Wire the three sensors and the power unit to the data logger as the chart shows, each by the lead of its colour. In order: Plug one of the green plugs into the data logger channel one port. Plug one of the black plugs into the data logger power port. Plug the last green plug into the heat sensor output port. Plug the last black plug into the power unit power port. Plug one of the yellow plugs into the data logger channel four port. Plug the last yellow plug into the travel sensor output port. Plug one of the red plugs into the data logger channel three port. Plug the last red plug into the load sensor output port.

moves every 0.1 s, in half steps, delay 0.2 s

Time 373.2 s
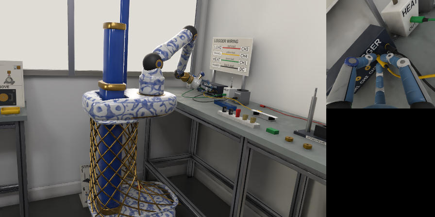C514 R591569722592538507469584455014t500481647i510502645m486505646e541479672

R504500501500500498500
hold
hold
hold
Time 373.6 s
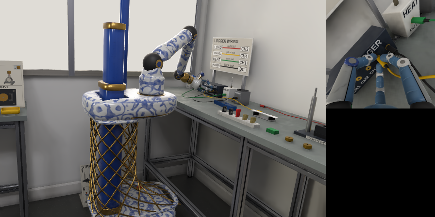C514 R591569722593536508471585455014t500481647i510502646m486505646e541479672

Rt500491500i504503499m495503500
Ri507504500m493504499
Rm493504499
Rt500488501i507504499m492504499
Rt500484501i508505500m497502500
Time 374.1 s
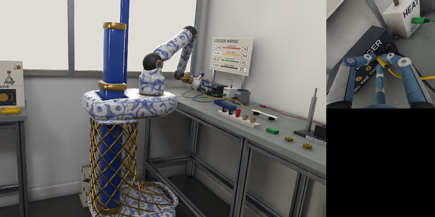C514 R591569722593536508471585455022t500477645i514504645m482508645e541479672

Rt500481502i505503500m500500501
Rt500481503
Rt500483505m502499501
Rt500488505
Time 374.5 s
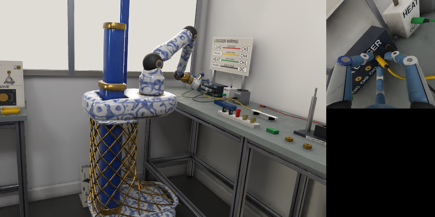C514 R591569722593536508471585456034t500471644i521508645m478510645e541479673

Rt500494505
Rt500497505
R509500502t500499505
R508504500498498502500t500502500i499503502m502501501
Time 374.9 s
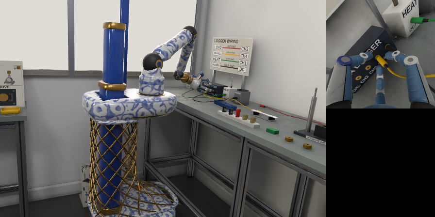C514 R591568722593535508472585456033t500472646i521508645m480509646e540479673

R507512495498488500500t500506499i494500502m507499501
R502516489500478500500t500509499i491498502m510496501
R498512490500472500500t500511500i490495500m506497500
R497504493500472500500t500506500i494498500m505497500
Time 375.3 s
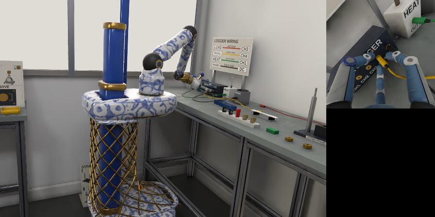C514 R591570722593535514475585454027t500477647i519510647m483510647e542478671

R499502496500482500500t500501499i498499499m502499499
Rt500508495i490495494m512493493
Rt500516491i482490488m520489487
Rt500518491i481489487m522488486
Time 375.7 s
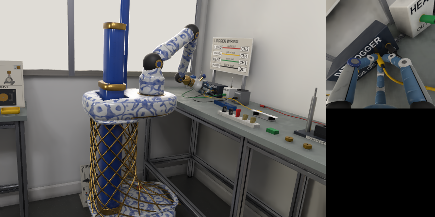C514 R591571721590534528483585451014t500483647i511506647m487507647e543477668

Rt500522487i476486481m526485480
Rt500524486i474485479m528484478
R500500502
R503500504
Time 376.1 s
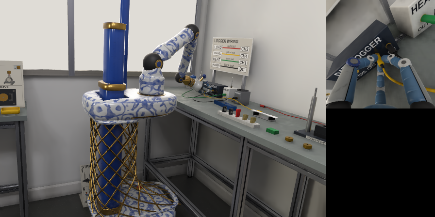C514 R591571721590534528483585451009t500485646i509505645m490506646e543477668

R505500505
R509500506
R512500508
R514502508
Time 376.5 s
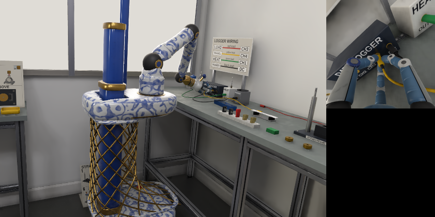C514 R591570722590534528483585450008t500486645i509505645m490506646e543477668

R515500505
R519498503m527482477
R517502505
R516508507
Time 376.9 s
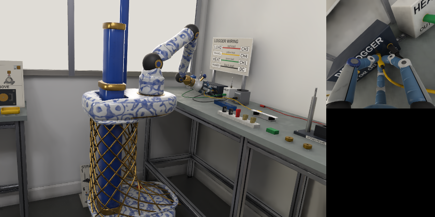C514 R592570722589535528483585450008t500487645i509506645m490507646e543477668

R511506506
R511502506m528482476
hold
hold
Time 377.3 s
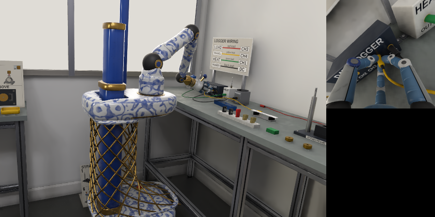C514 R593570723590534528483585450008t500487645i509506645m490507646e543477668

R504502501
R500502498
R498500498
R500500498
hold
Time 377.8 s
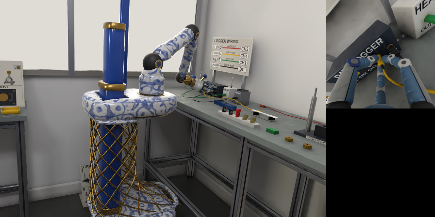C514 R592570722590534528483585451008t500486645i509505645m490506646e543477668

hold
Rt500512494i486492491m515490490
Rt500501500i499500500m501500500
Rt500499500i501500500m499500500
Rt500499500i501501500m499501500
Rt500499499i501501499m499501499
